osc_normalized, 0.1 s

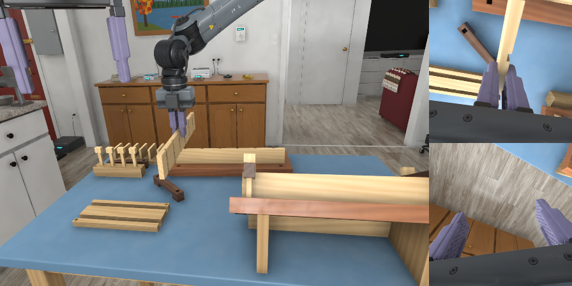R 317 47 1227, 0 0 -100, 0 100 0, 94. L -5 274 1017, 0 0 -100, 57 82 0, 11. Base. Camera 680 42 1263, -83 41 -37, 46 89 -5

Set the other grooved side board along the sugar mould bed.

[0.000, 0.000, 0.000, 0.000, 0.000, 0.000, -1.00, -0.034, 0.091, -0.006, -0.004, -0.002, -0.174, 0.99, 0.000, 0.000, 0.000]
